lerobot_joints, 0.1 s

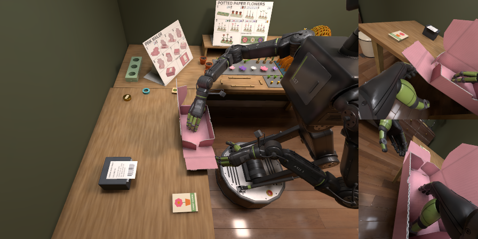R joints 59 32 -76 87 77 -48 -22, 496 -39 796, 2 3 -100, 35 94 4, 96, tips 16 -11 123, 21 106 124, 3 107 125, -12 107 122, -28 103 103. L joints -18 28 -21 129 -10 -50 109, 391 142 807, 49 -66 -57, -72 -68 17, 82, tips 15 1 124, 17 -99 124, 4 -94 125, -13 -95 122, -27 -96 107. Torso joints 406. Base. Camera 619 548 1533, -2 -63 -77, -100 0 2
{"right_j1.pos": 58.6, "right_j2.pos": 31.7, "right_j3.pos": -76.3, "right_j4.pos": 86.7, "right_j5.pos": 77.2, "right_j6.pos": -47.6, "right_j7.pos": -22.3, "right_grip.pos": 100, "right_thumb_x.pos": 16.3, "right_thumb_y.pos": -10.9, "right_thumb_z.pos": 122.5, "right_index_x.pos": 21.2, "right_index_y.pos": 105.9, "right_index_z.pos": 124.1, "right_middle_x.pos": 3.5, "right_middle_y.pos": 106.7, "right_middle_z.pos": 125.4, "right_ring_x.pos": -12.4, "right_ring_y.pos": 106.6, "right_ring_z.pos": 121.7, "right_little_x.pos": -27.6, "right_little_y.pos": 103.4, "right_little_z.pos": 102.7, "left_j1.pos": -18.2, "left_j2.pos": 28.1, "left_j3.pos": -21.5, "left_j4.pos": 129.4, "left_j5.pos": -10.0, "left_j6.pos": -50.4, "left_j7.pos": 109.1, "left_grip.pos": 86, "left_thumb_x.pos": 15.5, "left_thumb_y.pos": 0.6, "left_thumb_z.pos": 124.2, "left_index_x.pos": 16.9, "left_index_y.pos": -99.1, "left_index_z.pos": 123.9, "left_middle_x.pos": 3.7, "left_middle_y.pos": -94.4, "left_middle_z.pos": 125.3, "left_ring_x.pos": -12.7, "left_ring_y.pos": -94.9, "left_ring_z.pos": 121.6, "left_little_x.pos": -27.4, "left_little_y.pos": -96.0, "left_little_z.pos": 106.5, "t1.pos": 405.7, "forward.pos": 0.0, "left.pos": 0.0, "turn_left.pos": 0.0}

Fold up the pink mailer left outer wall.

{"right_j1.pos": 58.1, "right_j2.pos": 30.9, "right_j3.pos": -77.4, "right_j4.pos": 85.1, "right_j5.pos": 76.5, "right_j6.pos": -48.5, "right_j7.pos": -21.8, "right_grip.pos": 100, "right_thumb_x.pos": 16.4, "right_thumb_y.pos": -8.1, "right_thumb_z.pos": 123.5, "right_index_x.pos": 21.1, "right_index_y.pos": 106.0, "right_index_z.pos": 124.4, "right_middle_x.pos": 1.0, "right_middle_y.pos": 104.1, "right_middle_z.pos": 127.1, "right_ring_x.pos": -12.3, "right_ring_y.pos": 107.2, "right_ring_z.pos": 121.9, "right_little_x.pos": -27.8, "right_little_y.pos": 104.6, "right_little_z.pos": 101.7, "left_j1.pos": -11.0, "left_j2.pos": 38.7, "left_j3.pos": -24.5, "left_j4.pos": 130.7, "left_j5.pos": 2.7, "left_j6.pos": -51.5, "left_j7.pos": 101.0, "left_grip.pos": 83, "left_thumb_x.pos": 15.7, "left_thumb_y.pos": 0.0, "left_thumb_z.pos": 124.8, "left_index_x.pos": 21.1, "left_index_y.pos": -93.9, "left_index_z.pos": 125.0, "left_middle_x.pos": 3.8, "left_middle_y.pos": -94.3, "left_middle_z.pos": 125.3, "left_ring_x.pos": -12.7, "left_ring_y.pos": -95.0, "left_ring_z.pos": 121.6, "left_little_x.pos": -27.4, "left_little_y.pos": -96.0, "left_little_z.pos": 106.9, "t1.pos": 405.5, "forward.pos": 0.0, "left.pos": 0.2, "turn_left.pos": 0.0}
